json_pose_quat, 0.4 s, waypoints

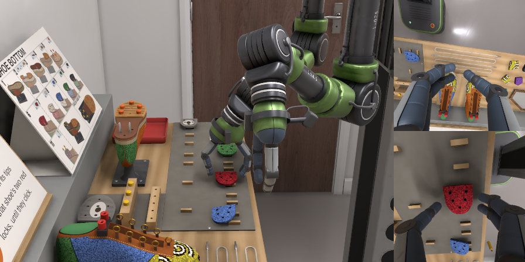R 348 79 38, 0 0 -100, -100 1 0, 68, tips 0 -43 146, 12 42 146, -12 42 146. L 301 488 241, 0 0 -100, -4 100 0, 15, tips 0 17 146, 12 -16 146, -12 -16 146. Base. Camera 424 1307 710, 0 -91 -41, -100 1 -1
{"right": {"position": [0.348, 0.079, 0.038], "rotation": [0.000, -0.703, 0.711, 0.000], "gripper": 0.068, "thumb": [0.000, -0.043, 0.146], "index": [0.012, 0.042, 0.146], "middle": [-0.012, 0.042, 0.146]}, "left": {"position": [0.301, 0.488, 0.241], "rotation": [0.001, 0.019, -1.000, 0.000], "gripper": 0.015, "thumb": [0.000, 0.017, 0.146], "index": [0.012, -0.016, 0.146], "middle": [-0.012, -0.016, 0.146]}, "base": [0.000, 0.000, 0.000]}

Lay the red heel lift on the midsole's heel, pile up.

{"right": {"position": [0.349, 0.079, 0.019], "gripper": 0.069, "index": [0.012, 0.043, 0.146]}, "left": {"gripper": 0.016, "thumb": [0.000, 0.016, 0.146], "middle": [-0.012, -0.015, 0.146]}}
